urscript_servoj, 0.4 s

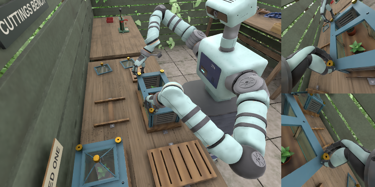R joints 117 79 -100 130 -127 60 -130, 476 -154 167, 1 0 -100, 93 36 1, 20, tips 12 24 105, 20 56 106, 6 57 105. L joints 65 67 -35 118 -116 84 159, 477 148 169, 0 0 -100, -51 86 -1, 18, tips 13 -24 104, 20 -54 105, 6 -56 106. Torso joints 195. Base. Camera 615 562 690, -15 -71 -69, -98 21 -1
servoj([2.0482, 1.3729, -1.7500, 2.2701, -2.2193, 1.0541, -2.2716]) # right
rq_move(193) # right
set_thumb([0.012, 0.024, 0.105]) # right
set_index([0.020, 0.056, 0.106]) # right
set_middle([0.006, 0.057, 0.105]) # right
servoj([1.1384, 1.1638, -0.6183, 2.0592, -2.0309, 1.4648, 2.7736]) # left
rq_move(198) # left
set_thumb([0.013, -0.024, 0.104]) # left
set_index([0.020, -0.054, 0.105]) # left
set_middle([0.006, -0.056, 0.106]) # left
set_torso([0.195])
set_base([0.000, 0.000, 0.0000])

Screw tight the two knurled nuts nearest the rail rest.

servoj([2.0859, 1.2765, -1.7563, 2.2820, -2.3631, 1.3282, -1.9718]) # right
rq_move(246) # right
set_thumb([0.014, 0.034, 0.101]) # right
set_index([0.019, 0.048, 0.104]) # right
set_middle([0.006, 0.052, 0.104]) # right
servoj([1.1798, 1.1363, -0.6548, 1.9296, -1.8329, 1.5166, 2.3451]) # left
rq_move(244) # left
set_thumb([0.013, -0.030, 0.103]) # left
set_index([0.020, -0.052, 0.105]) # left
set_middle([0.006, -0.053, 0.105]) # left
